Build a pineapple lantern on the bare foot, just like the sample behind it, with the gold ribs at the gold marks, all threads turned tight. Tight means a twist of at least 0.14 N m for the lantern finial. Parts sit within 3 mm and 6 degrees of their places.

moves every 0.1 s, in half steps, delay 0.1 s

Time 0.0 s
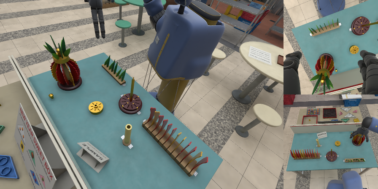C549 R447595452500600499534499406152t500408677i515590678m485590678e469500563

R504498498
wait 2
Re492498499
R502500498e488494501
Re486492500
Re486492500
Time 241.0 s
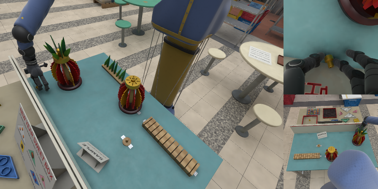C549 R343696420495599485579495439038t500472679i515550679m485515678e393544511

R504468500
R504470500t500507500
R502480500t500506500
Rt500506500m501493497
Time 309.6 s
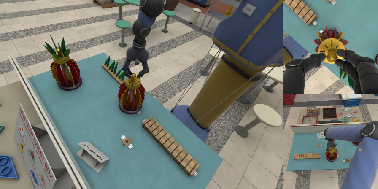C549 R504632400497600501400497509027t500475677i515524678m485523678e526471479

hold
hold
Rt500503500i500497500m500499500
Rt500505500i500495500m500496500
Rt500505500i500495500
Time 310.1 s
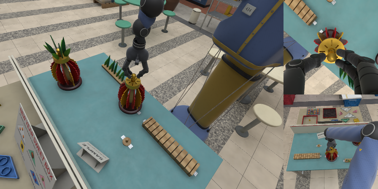C549 R503632400497600501400497509023t500477677i515522678m485523678e526471479

Rt500505500i500495500m500496501
Rt500500499i500500499m500496501
Rt500499499i500500499m500496500
Rm500494500
Rt500507498i500495499m500496498
Rt500513496i500490497m500491496
Rt500516494i500488496m500490495
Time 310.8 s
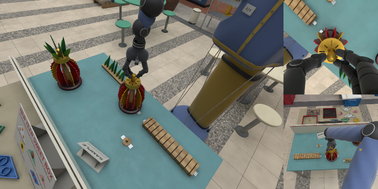C549 R503632400497600501400497509017t500479676i515521678m485517678e526471479

Rt500514495m500490496
R502496496500520502500i500488496e479536522
R502496496500544502500e465562542
R500496496500572500500t500515494i500487496m500489496
R500496496500592500500t500517493i500485495m500488495
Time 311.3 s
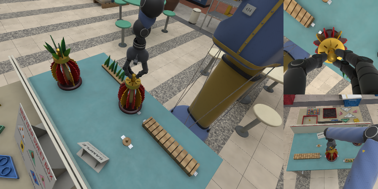C549 R504632400497600501403497524015t500481676i515520678m485516677e522477484

R500496496500602500500t500519492i500484495m500487495
R498496496500604500500i500485494
R498496496502606500500
R498496498502604502500
